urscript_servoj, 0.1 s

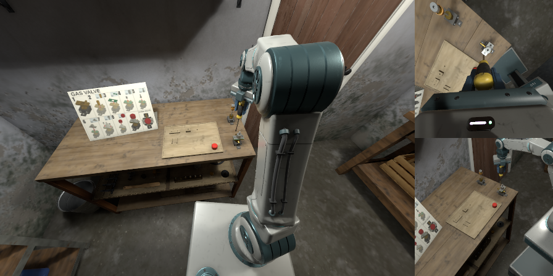R joints -22 19 -23 95 8 68 34, 547 33 264, 0 0 -100, -60 -80 0, 33. Torso joints 524. Camera 1 156 691, 64 4 -77, 7 -100 0
servoj([-0.3836, 0.3234, -0.3998, 1.6573, 0.1331, 1.1877, 0.5969])
rq_move(180)
set_torso([0.524])

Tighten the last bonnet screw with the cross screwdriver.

servoj([-0.3022, 0.3071, -0.3086, 1.6374, 0.0974, 1.2124, 0.0937])
rq_move(201)
